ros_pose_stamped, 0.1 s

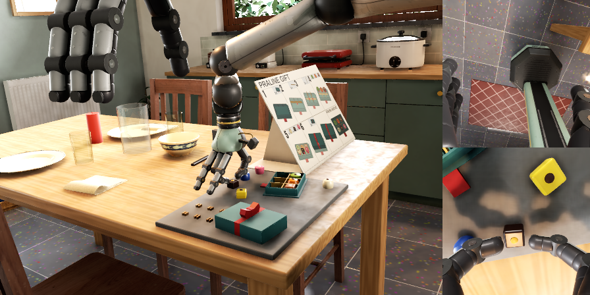R 636 -377 29, 0 0 -100, 31 95 0, 26, tips 0 -23 129, 23 102 130, 0 21 131, -23 102 129. L 424 237 388, 0 0 -100, 0 -100 0, 126, tips 0 76 145, 23 -74 147, 0 -74 147, -23 -74 147. Base. Camera 172 562 424, 44 -85 -28, -89 -44 -7
right_pose: {position: {x: 0.6357, y: -0.3770, z: 0.0294}, orientation: {x: 0.158, y: 0.987, z: 0.002, w: 0.002}}
right_gripper: {position: 0.0259}
right_thumb: {thumb_x: 0.0000, thumb_y: -0.0227, thumb_z: 0.1294}
right_index: {index_x: 0.0230, index_y: 0.1021, index_z: 0.1297}
right_middle: {middle_x: 0.0000, middle_y: 0.0209, middle_z: 0.1311}
right_ring: {ring_x: -0.0230, ring_y: 0.1024, ring_z: 0.1292}
left_pose: {position: {x: 0.4236, y: 0.2372, z: 0.3878}, orientation: {x: -1.000, y: -0.001, z: 0.001, w: 0.000}}
left_gripper: {position: 0.1261}
left_thumb: {thumb_x: 0.0000, thumb_y: 0.0757, thumb_z: 0.1449}
left_index: {index_x: 0.0230, index_y: -0.0741, index_z: 0.1465}
left_middle: {middle_x: 0.0000, middle_y: -0.0741, middle_z: 0.1465}
left_ring: {ring_x: -0.0230, ring_y: -0.0741, ring_z: 0.1465}
base: {forward: 0.0000, left: 0.0000, turn_left: 0.000}

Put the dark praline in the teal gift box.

right_pose: {position: {x: 0.6358, y: -0.3778, z: 0.0287}, orientation: {x: 0.158, y: 0.987, z: 0.002, w: 0.002}}
right_gripper: {position: 0.0213}
right_thumb: {thumb_x: 0.0000, thumb_y: -0.0192, thumb_z: 0.1294}
right_index: {index_x: 0.0230, index_y: 0.1020, index_z: 0.1298}
right_middle: {middle_x: 0.0000, middle_y: 0.0169, middle_z: 0.1311}
right_ring: {ring_x: -0.0230, ring_y: 0.1023, ring_z: 0.1293}
left_pose: {position: {x: 0.4236, y: 0.2371, z: 0.3879}, orientation: {x: -1.000, y: -0.001, z: 0.001, w: 0.000}}
base: {forward: 0.0000, left: 0.0001, turn_left: 0.000}
